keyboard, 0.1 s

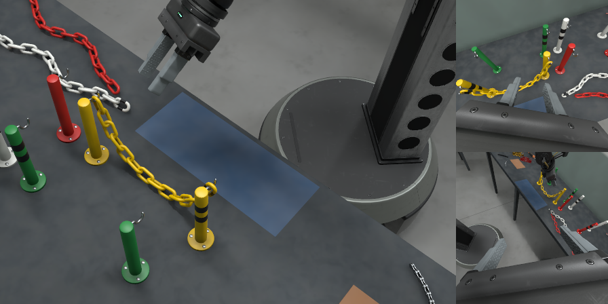R -11 514 1102, 1 68 -74, -84 -40 -37, 110. L -88 675 616, -57 69 -44, -37 26 89, 46. Camera 1641, 4 82 58, 100 -4 0

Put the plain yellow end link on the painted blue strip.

L> a14 f3 w4 q3 l2
